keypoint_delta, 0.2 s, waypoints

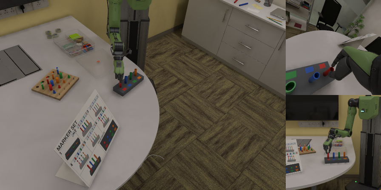R -55 1147 1293, 0 100 -3, 10 -3 -99, 9, tips 16 30 124, 16 63 125, 7 45 63, -10 43 56. Base. Camera 1247, 6 70 71, 100 -8 0

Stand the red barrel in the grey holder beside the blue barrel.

R481472500502501505498501494t500497500i500505500m500500505r500497505
